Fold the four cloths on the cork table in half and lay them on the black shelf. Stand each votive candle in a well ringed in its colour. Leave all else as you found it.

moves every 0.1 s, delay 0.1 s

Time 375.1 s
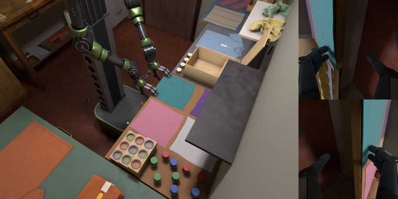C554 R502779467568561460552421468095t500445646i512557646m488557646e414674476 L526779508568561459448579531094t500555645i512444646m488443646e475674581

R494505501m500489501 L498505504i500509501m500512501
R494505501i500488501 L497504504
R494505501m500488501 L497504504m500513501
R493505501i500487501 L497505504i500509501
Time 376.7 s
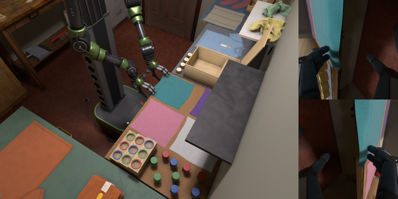C554 R499779469569561460552420469092t500445646i512554646m488554646e411673475 L524779510568561459448580531092t500555645i512446647m488445647e475673583

hold
hold
hold
hold
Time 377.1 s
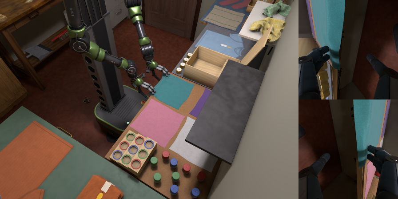C554 R498779470568561460552420469092t500445646i512554646m488554647e411673475 L523779510568560459448580531092t500555645i512447647m488446646e475673583

Ri500487501 Li500508500
Rt500502500i500489501m500492501 L500505503t500497500i500505500m500510501
R496500499500500500500t500510500i500496501m500498500 L499499504501500500500t500489500i500501500m500503500
R496494499498500499500t500504500i500494500m500496500 L499493504500500498500t500494500i500504500m500506500
R496490499496500496500t500512500i500487500m500488500 L499489503498500494500t500486500i500513500m500514500
R499489499494500492500t500501500i500499500m500499500 L500488501495500491500t500496500i500505500m500505500
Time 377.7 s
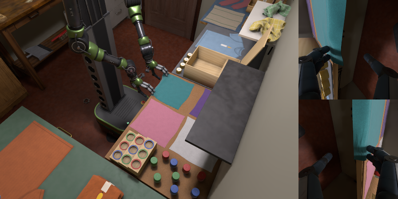C554 R497778470569560459551420470083t500451646i512550647m488552647e409673474 L523777511569560459449580531082t500548645i512449647m488449646e474673585

R500491499493500489500t500504500i500495500m500495500 L501491500493500488500i500505500m500505500
R501493499492500487500t500503500i500496500m500497500 L502494500492500487500i500502500m500502500
R501495498492500486500t500514498i500487499m500488499 L503496500492500486500m500502500
R502496498492500486500t500501500i500498500m500496500 L503496499491500486500i500502500
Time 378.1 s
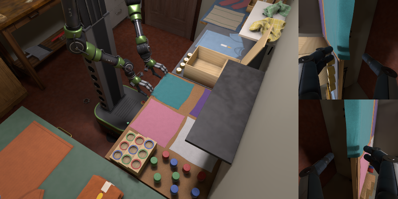C554 R497774470575547454541412476072t500456646i512544647m488546647e406673472 L523774511576547456460588525071t500544645i512455647m488456647e475673589

R503497498492500486500t500498500 L503497499491500486500
R504498498492500486500 L503498499491501486500
R504499497491500485500 L503499499491501486500
R505500496491500485500 L504500498491500486500
